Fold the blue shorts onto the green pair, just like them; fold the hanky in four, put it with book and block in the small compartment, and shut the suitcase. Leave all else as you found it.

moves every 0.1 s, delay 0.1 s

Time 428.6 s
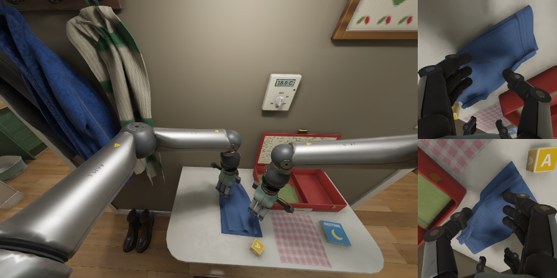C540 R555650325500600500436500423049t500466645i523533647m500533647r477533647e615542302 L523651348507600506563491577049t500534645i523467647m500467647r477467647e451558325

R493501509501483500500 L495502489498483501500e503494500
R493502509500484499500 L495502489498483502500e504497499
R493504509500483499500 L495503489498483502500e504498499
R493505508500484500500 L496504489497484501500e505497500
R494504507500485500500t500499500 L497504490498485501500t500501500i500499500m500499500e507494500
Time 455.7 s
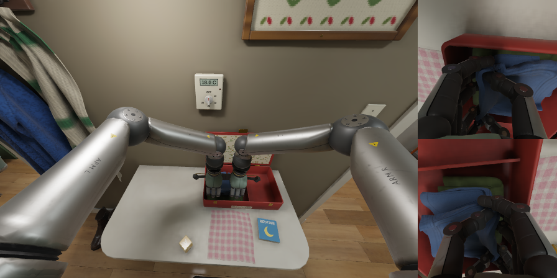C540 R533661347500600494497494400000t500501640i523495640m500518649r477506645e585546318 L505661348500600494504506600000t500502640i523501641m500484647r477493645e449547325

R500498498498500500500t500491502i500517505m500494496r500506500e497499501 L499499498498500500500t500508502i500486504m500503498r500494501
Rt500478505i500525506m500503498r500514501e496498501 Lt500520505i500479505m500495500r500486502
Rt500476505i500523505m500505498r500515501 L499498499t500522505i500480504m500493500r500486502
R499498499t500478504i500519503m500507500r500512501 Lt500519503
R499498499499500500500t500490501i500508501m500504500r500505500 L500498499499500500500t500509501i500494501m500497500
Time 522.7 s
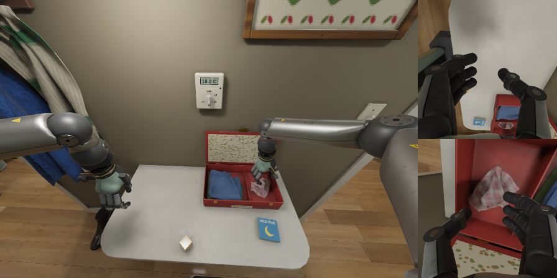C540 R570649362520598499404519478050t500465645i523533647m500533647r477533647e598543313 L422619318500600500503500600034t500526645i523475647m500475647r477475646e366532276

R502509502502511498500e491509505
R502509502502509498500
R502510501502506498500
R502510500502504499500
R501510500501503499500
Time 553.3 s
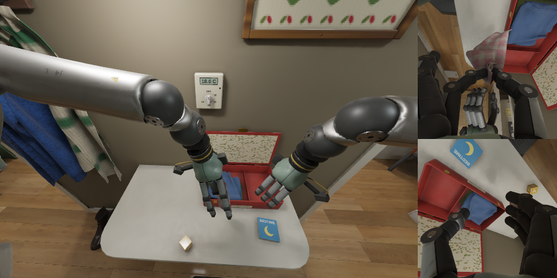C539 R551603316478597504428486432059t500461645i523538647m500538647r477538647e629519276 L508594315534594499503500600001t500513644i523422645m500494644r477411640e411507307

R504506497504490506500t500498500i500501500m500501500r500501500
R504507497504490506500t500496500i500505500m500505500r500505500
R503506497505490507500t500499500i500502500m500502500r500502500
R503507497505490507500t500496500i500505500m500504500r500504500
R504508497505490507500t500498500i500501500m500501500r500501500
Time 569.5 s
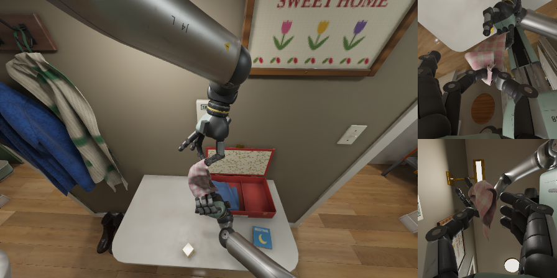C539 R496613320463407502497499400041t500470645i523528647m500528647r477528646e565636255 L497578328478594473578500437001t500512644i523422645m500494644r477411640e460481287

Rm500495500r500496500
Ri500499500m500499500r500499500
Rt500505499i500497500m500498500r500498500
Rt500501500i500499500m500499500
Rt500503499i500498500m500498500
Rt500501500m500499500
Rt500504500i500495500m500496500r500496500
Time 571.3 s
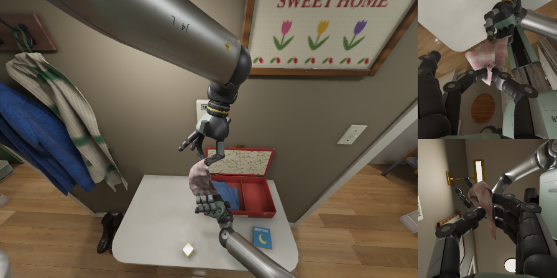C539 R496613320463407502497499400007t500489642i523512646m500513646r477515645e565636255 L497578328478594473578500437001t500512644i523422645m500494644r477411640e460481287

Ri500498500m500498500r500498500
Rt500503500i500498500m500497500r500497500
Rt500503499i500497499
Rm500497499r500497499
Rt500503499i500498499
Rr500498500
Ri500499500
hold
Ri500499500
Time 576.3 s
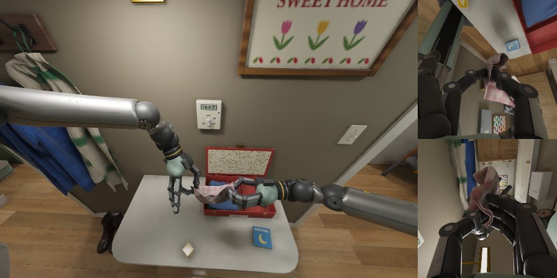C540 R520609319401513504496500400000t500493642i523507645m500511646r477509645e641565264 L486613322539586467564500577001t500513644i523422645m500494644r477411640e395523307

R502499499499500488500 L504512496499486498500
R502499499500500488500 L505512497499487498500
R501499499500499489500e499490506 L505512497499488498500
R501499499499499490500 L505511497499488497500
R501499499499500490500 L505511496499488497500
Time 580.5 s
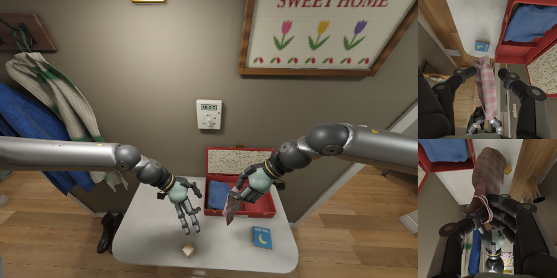C540 R526613320449586502497500400000t500493642i523507645m500511646r477509645e629542287 L488631320562579498504500600035t500527645i523397629m500475647r477398629e379543298

R504503501500500488500 L485499498t500501500m500499500
R503503501500500489500 L485499498t500503500m500497500
R504503500499500490500e480486516 L485499499t500501500m500499500
R504504500499500490500 L485499499t500503500m500498500
R504504500500500490500 L484498499501500501500t500501500
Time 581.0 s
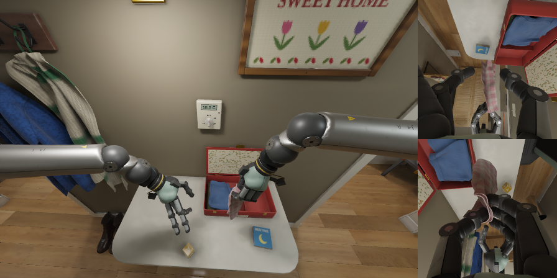C540 R529615321469595501497499400000t500493642i523507645m500511646r477509645e620535296 L480630320562579498504500600040t500530645i523397629m500472647r477398629e373544291

R504504500500500491500 L483498499t500502500m500498500
R504503500500500491500 L482499498500500501500
R504504500500500491500 L482499498t500502500m500498500
R504504500500500491500e481488511 L481498499500500501500m500499500
R504504501500500492500e482484508 L480498499500500502500t500502500m500498500
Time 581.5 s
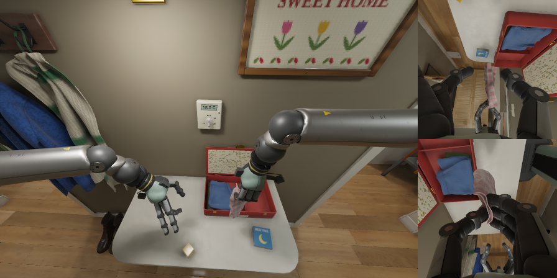C539 R531617322486599500497500400000t500493642i523507645m500511646r477509645e610530303 L471630319561579498504500600044t500532645i523397629m500470647r477398629e367544283

R505503501500500492500e481486508 L480498498500500502500m500499500
R505504500499500492500e481489508 L480499498t500502500m500498500
R505505500499500492500e480489508 L479498499500500502500m500499500
R505505501500500493500e480491507 L478498498m500499500
R504504501500500494500e483492506 L480498498500500502500
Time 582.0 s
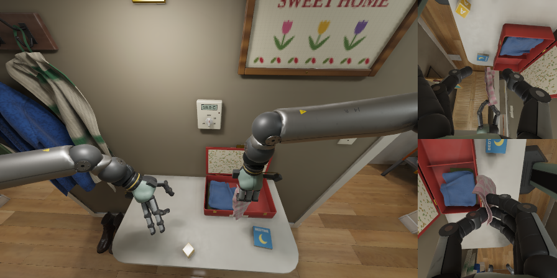C539 R534620323501600499497500400000t500493642i523507645m500511646r477509645e600523307 L459629319559581498503500600048t500534645i523397629m500468647r477398629e363545274

R503503499500500496500e490493503 L488499498
R502500499e496497501
hold
L502499499
hold
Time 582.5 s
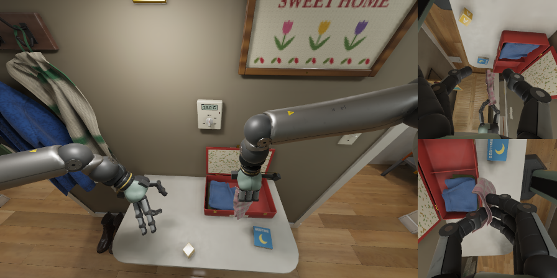C539 R535621324507600500497500400000t500493642i523507645m500511646r477509645e596520308 L454629319557582498503500600049t500534645i523397629m500468647r477398629e362546270

hold
R501500498
hold
hold
hold
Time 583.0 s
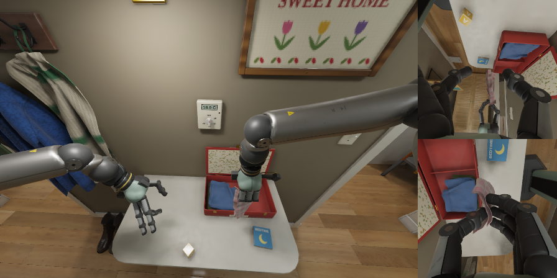C539 R535621324507600500497500400000t500493642i523507645m500511646r477509645e596520308 L454629319557582498503500600049t500534645i523397629m500468647r477398629e361546270

hold
hold
hold
hold
hold
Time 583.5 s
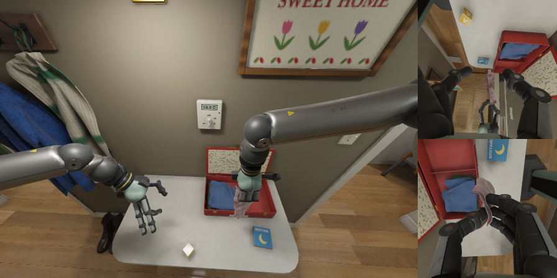C540 R535622324507600500497500400000t500493642i523507645m500511646r477509645e596520308 L454629319557582498503500600049t500534645i523397629m500468647r477398629e361546270

hold
hold
hold
hold
hold
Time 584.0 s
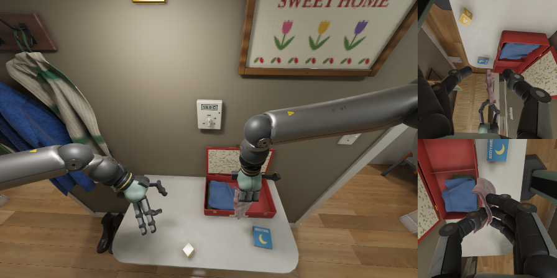C539 R535621324507600500497500400000t500493642i523507645m500511646r477509645e596520308 L454629319557582498503500600049t500534645i523397629m500468647r477398629e361546270

hold
hold
R509500503500502500500e504495496
R517501507500504501500e508491492
R522502509500505501500e513495491
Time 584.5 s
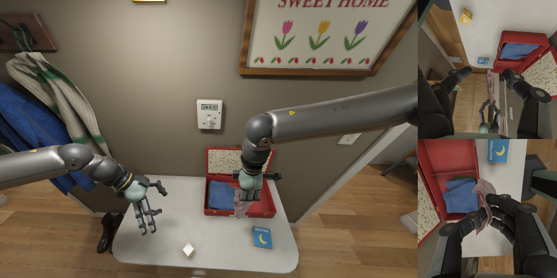C540 R537622325507600499495500400000t500493642i523507645m500511646r477509645e596519308 L454629319557582498503500600049t500534645i523397629m500468647r477398629e361546270

R524503510500506500500e515502493
R525505510501506500500e515505493
R525506511501506500500
R525507511501506500500
R525508512501507500500
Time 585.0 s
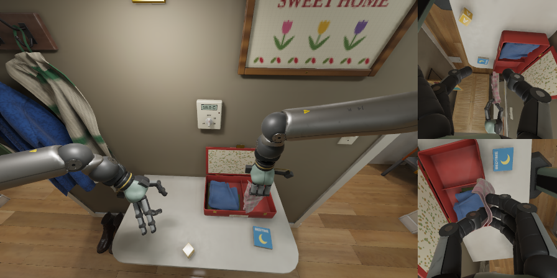C540 R549624331507600499484500401000t500493642i523507645m500511646r477509645e604520303 L454629319557582498503500600049t500534645i523397629m500468647r477398629e361546270

R524510511501508501500
R522511511501508501500
R519512509501507501500e510515498
R516513509501507500500
R514517508502508500500
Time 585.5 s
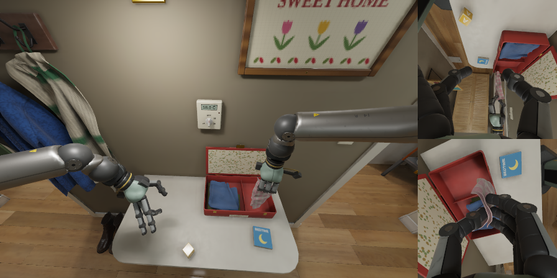C539 R561631338505600500471501404000t500493642i523507645m500511646r477509645e612525301 L454629319557582498503500600049t500534645i523397629m500468647r477398629e361546270

R512520507502509501500
R511522506503508501500
R510522505503507501500
R508522504503506501500
R505520503503504500500
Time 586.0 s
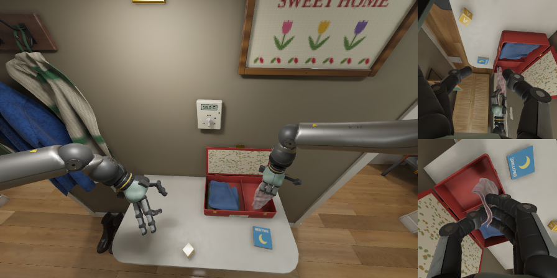C540 R566642342504600503457504410000t500493642i523507645m500511646r477509645e615533300 L454629319557582498503500600049t500534645i523397629m500468647r477398629e361546270

R502519502503502500500
R501516502503500500500
R501514501503500500500
R501513501503500500500
R501512500503500500500e501513501
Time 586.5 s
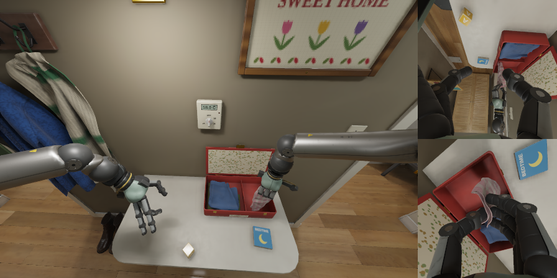C540 R567652344504600508455509411000t500493642i523507645m500511646r477509645e616539301 L454629319557582498503500600049t500534645i523397629m500468647r477398629e361546270

R501510499e504515499
R501505499501500500500e503509499
Re499501501
hold
R499499499
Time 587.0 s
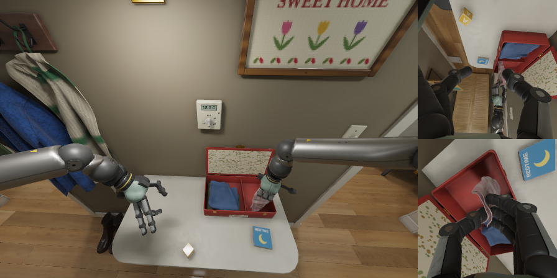C540 R568655344504599510455511412000t500493642i523507645m500511646r477509645e616544301 L454629319557582498503500600049t500534645i523397629m500468647r477398629e361546270

L500499499
hold
R501501501501499500500
R501502503502498500500
R501503505503497500500
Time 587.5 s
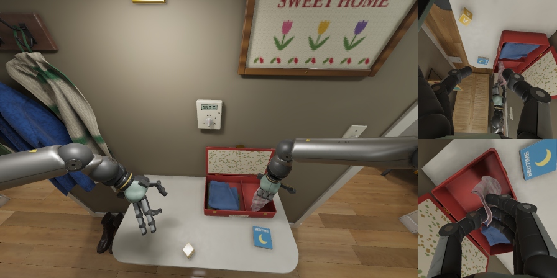C540 R567656345504599511456511411000t500493642i523507645m500511646r477509645e616544301 L454629319557582498503500600049t500534645i523397629m500468647r477398629e361546270

R502504506503497500500
R502504506503497499500
R501504506503497499500
R501505507503496499500
R501506508503496499500
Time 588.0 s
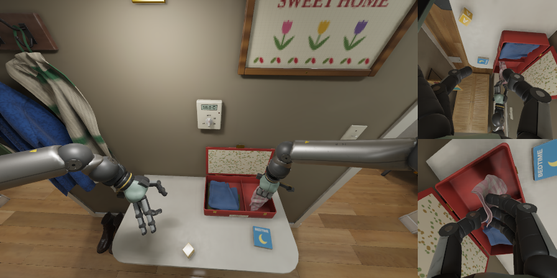C540 R568658349504599516461517409000t500493642i523507645m500511646r477509645e616545302 L454629319557582498503500600049t500534645i523397629m500468647r477398629e361546270

R501506508504496499500
R502505509504496499500
R501506509504495499500
R501507510505495499500e501512500
R501507511505494499500e503515499
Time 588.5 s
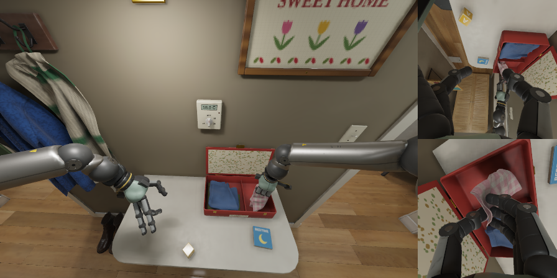C540 R568662354505597523469523408000t500493642i523507645m500511646r477509645e615547303 L454629319557582498503500600049t500534645i523397629m500468647r477398629e361546270

R502507511505494498500
R502507512505493498500
R502508512505493498500
R502508512506494498500
R501508512506494497500
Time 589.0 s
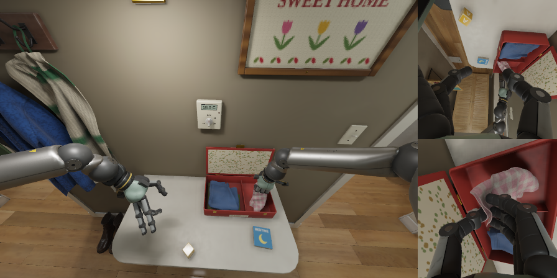C540 R569666361504595532481532407000t500493642i523507645m500511646r477509645e615553303 L454629319557582498503500600049t500534645i523397629m500468647r477398629e361546269

R501507511505494497500
R501508511505495498500e499510501
R502507511505496499500e500515498
R502507510505497499500e499513499
R502507509505497498500e497510501
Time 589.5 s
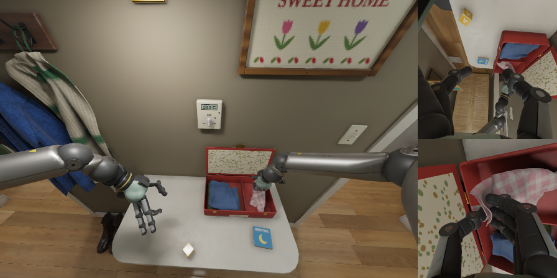C540 R569671368505591541491541409000t500493642i523507645m500511646r477509645e615557303 L454629319557582498503500600049t500534645i523397629m500468647r477398629e361546269

R501507509504497498500
R501506509504498499500
R501506508504498499500
R501506507504498499500
R501505507503499500500
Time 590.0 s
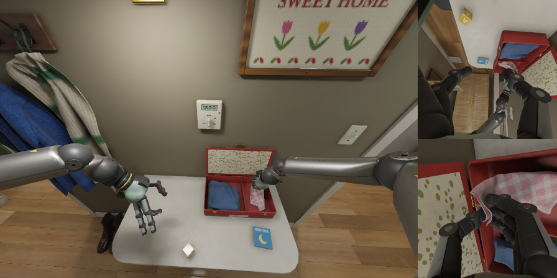C540 R570675374505588548496548412000t500493642i523507645m500511646r477509645e613561303 L454629319557582498503500600049t500534645i523397629m500468647r477398629e361546269

R501505506503499500500
R501504505503499499500
R501504505
R500503504502500500500
R500501502
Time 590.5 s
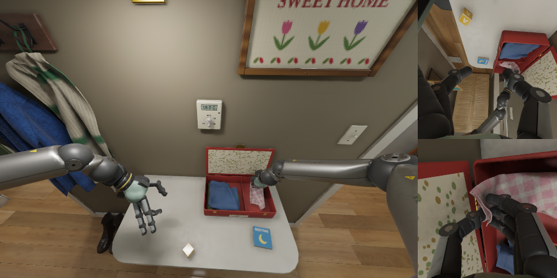C540 R570678377505585552498552415000t500493642i523507645m500511646r477509645e612564304 L454629319557582498503500600049t500534645i523397629m500468647r477398629e361546270

hold
hold
hold
R501496496499500500500
R500492494498500501500
R500490493498501501500
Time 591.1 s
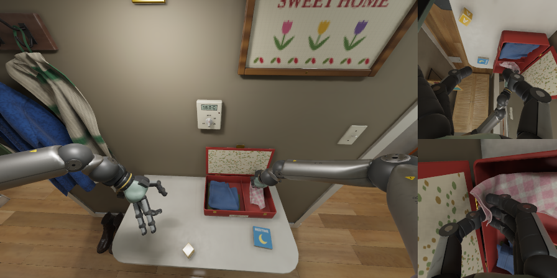C540 R570677377505585552498552414000t500493642i523507645m500511646r477509645e612564304 L454629319557582498503500600049t500534645i523397629m500468647r477398629e361546269

R500489492497501501500
R499489492497501501500
R499488491496502501500
R499487490496503502500
R500486490496504502500
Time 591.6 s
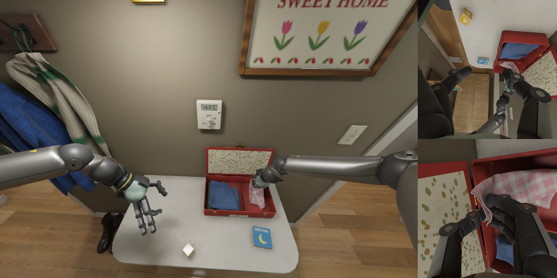C540 R569671373504588546494547412000t500493642i523507645m500511646r477509645e614561303 L454629319557582498503500600049t500534645i523397629m500468647r477398629e361546269

R500487489495504502500
R499486490495504502500
R499485489495505502500
R500485488495505502500
R500484488495506502500
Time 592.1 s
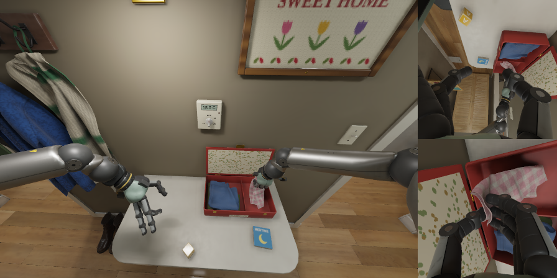C540 R569664367504592538485538409000t500493642i523507645m500511646r477509645e616556302 L454629319557582498503500600049t500534645i523397629m500468647r477398629e361546269

R499484487495506502500
R499483487494507503500e500489501
R500483486494509503500e499489500
R499484485493510503500e499492501
R499484486493511503500e498492501
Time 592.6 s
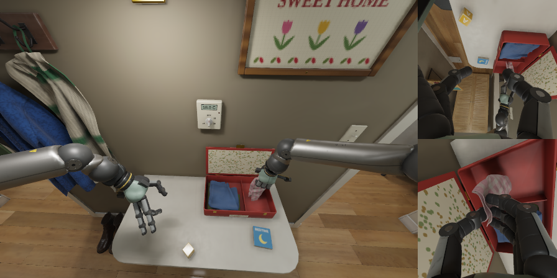C540 R569656361505596528471528408000t500493642i523507645m500511646r477509645e617551301 L454629319557582498503500600049t500534645i523397629m500468647r477398629e361546270

R499483487494512503500
R500484486494512502500
R500484487494512503500
R500486488494513503500
R499486489494513503500
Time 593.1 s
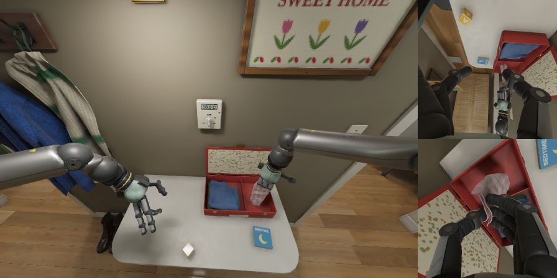C540 R568647354504599516450516415000t500493642i523507645m500511646r477509645e618546300 L454629319557582498503500600049t500534645i523397629m500468647r477398629e361546269

R499487490495513502500
R500488491496512502500
R500489492496512502500e498491501
R500490493496512502500e496485502
R499490493496511502500e496488502
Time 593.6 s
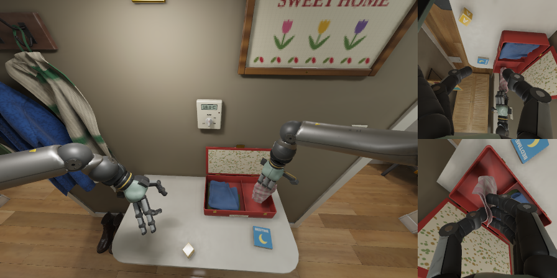C540 R568641349503600506431507428000t500493642i523507645m500511646r477509645e618544300 L454629319557582498503500600049t500534645i523397629m500468647r477398629e361546269

R499491494497511502500e497491501
R500492495497511502500e498490500
R501493495498510502500e499491499
R501494496498508501500e500498500
R500496497e499499501
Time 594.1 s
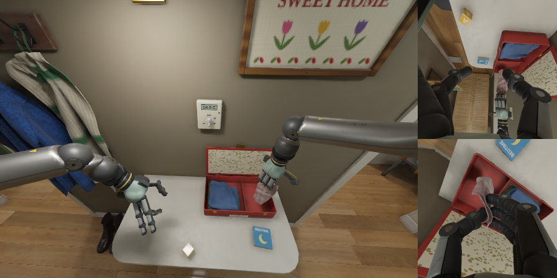C540 R568637346500600501418501443000t500493642i523507645m500511646r477509645e618538299 L454629319557582498503500600049t500534645i523397629m500468647r477398629e361546269

R500499498
R500500499500501500500
R500499499
hold
hold
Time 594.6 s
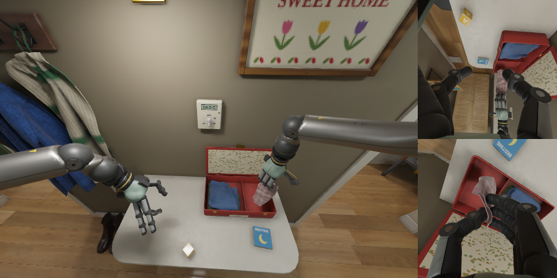C540 R568636346500600500416500446000t500493642i523507645m500511646r477509645e618537299 L454629319557582498503500600049t500534645i523397629m500468647r477398629e361546269

hold
hold
hold
hold
hold
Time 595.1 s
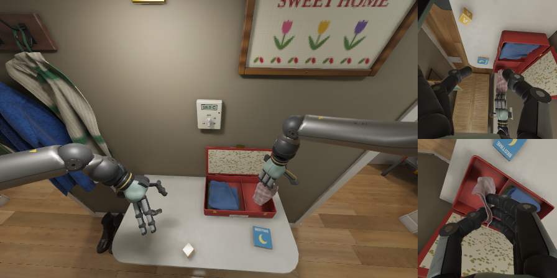C540 R568636346500600500416500446000t500493642i523507645m500511646r477509645e618537299 L454629319557582498503500600049t500534645i523397629m500468647r477398629e361546269

hold
hold
hold
hold
hold
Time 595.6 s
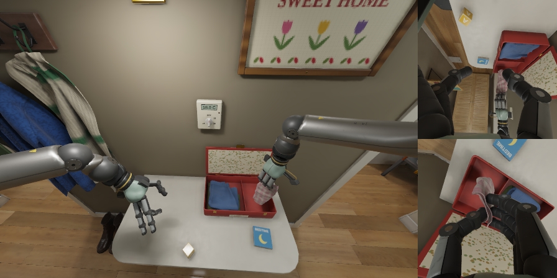C540 R568636346500600500416500446000t500493642i523507645m500511646r477509645e618537299 L454629319557582498503500600049t500534645i523397629m500468647r477398629e361546269

hold
hold
hold
R493497496500496500500
R485494494500493500500
R480492493500492500500
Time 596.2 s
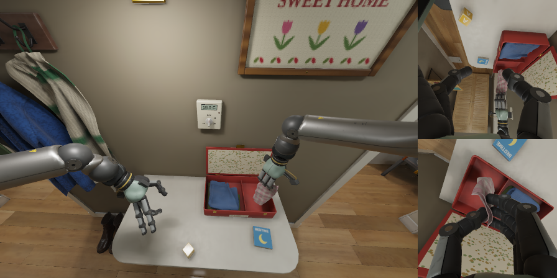C540 R567636346500600500417500444000t500493642i523507645m500511646r477509645e617537299 L454629319557582498503500600049t500534645i523397629m500468647r477398629e361546270

R478492492500491500500
R476492491500489500500e487486508
R474492490500488501500e483483509
R472494489500488500500e483488510
R470497488500487500500e481495512
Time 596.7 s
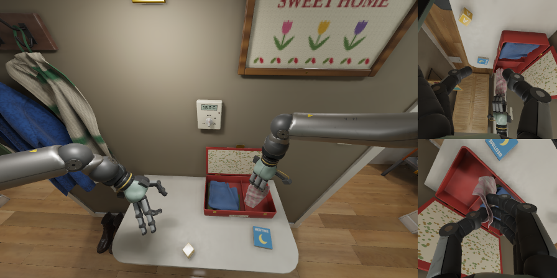C540 R554632342500600500429500430000t500493642i523507645m500511646r477509645e611532303 L454629319557582498503500600049t500534645i523397629m500468647r477398629e361546270

R467498487500486500500
R465500486500485500500
R464501485500485501500
R462502483500484501500
R462502483500484500500
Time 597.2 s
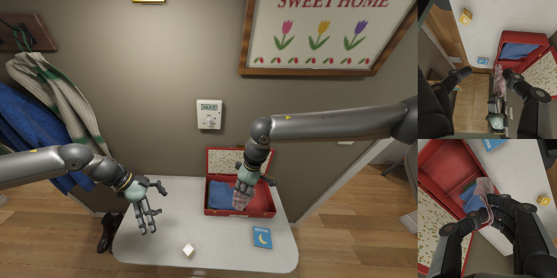C540 R536632335500600500450500413000t500493642i523507645m500511646r477509645e599530310 L454629319557582498503500600049t500534645i523397629m500468647r477398629e361546270

R461503483500484500500e465498514
R463504484500484500500
R464504485500484501500
R467504485500485501500
R469506486500487500500
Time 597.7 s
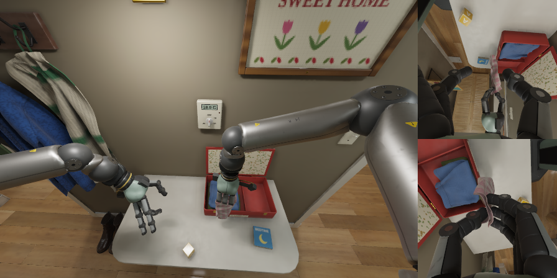C540 R516634326500600500478500402000t500493642i523507645m500511646r477509645e582530317 L454629319557582498503500600049t500534645i523397629m500468647r477398629e362546270

R472508487500488500500
R474510489500489501500
R477515490500490501500
R480521491501491500500
R483524492501492500500
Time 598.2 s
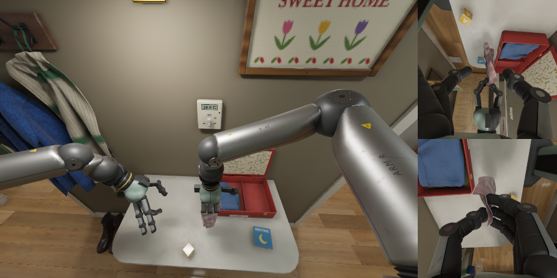C539 R500639320500600499500499400000t500493642i523507645m500511646r477509645e567534320 L454629319557582498503500600049t500534645i523397629m500468647r477398629e362546270

R485525493500493500500e478514503
R486524493500494500500
R489520494500495500500
R494511496
hold
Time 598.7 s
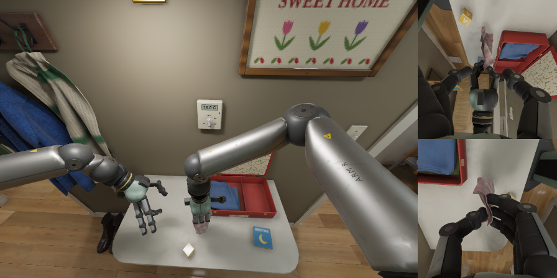C540 R492653317501600499513499401000t500493642i523507645m500511646r477509645e555542321 L454629319557582498503500600049t500534645i523397629m500468647r477398629e362546270

R501499499
hold
hold
hold
R501499499
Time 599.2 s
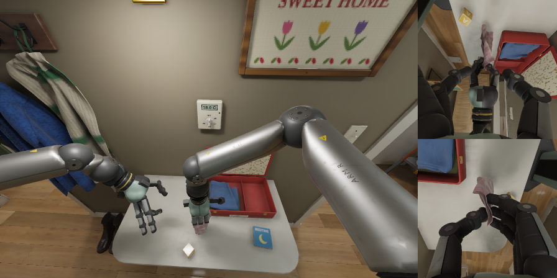C540 R491654316500600499514499401000t500493642i523507645m500511646r477509645e554543322 L454629319557582498504500600049t500534645i523397629m500468647r477398629e362546270

hold
R502499499
hold
hold
hold
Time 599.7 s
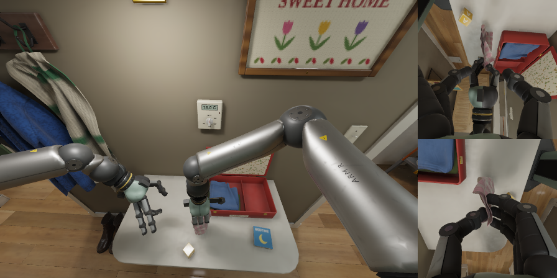C540 R491654316500600499514499401000t500493642i523507645m500511646r477509645e554543322 L454629319557582498503500600049t500534645i523397629m500468647r477398629e362546270

hold
hold
hold
hold
hold
